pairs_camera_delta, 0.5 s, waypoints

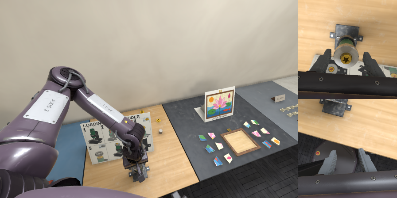R 94 468 495, -28 35 90, 81 -42 41, 46. L -63 350 581, 0 71 70, -96 21 -21, 68. Base. Head 14 45. Camera 825, 0 -71 -71

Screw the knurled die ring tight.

R: position x=+0 y=+0 z=+0 | L: position x=+0 y=-11 z=-8 rotation rx=+1.0 ry=-0.7 rz=-1.7 | base forward=+0 left=+0 turn_left=+0.0 | head pan=+0.1 tilt=+0.1
